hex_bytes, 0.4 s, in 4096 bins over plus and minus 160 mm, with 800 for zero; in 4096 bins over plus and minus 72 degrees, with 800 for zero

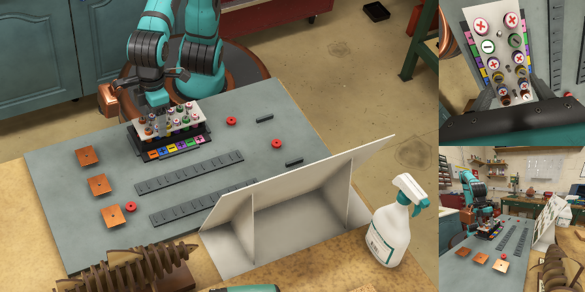R -100 1331 1180, 8 98 -17, 42 -18 -89, 73. Base. Camera 1411, 4 77 64, 100 -5 0

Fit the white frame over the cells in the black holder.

8067FF7FF8008008003F5800800800
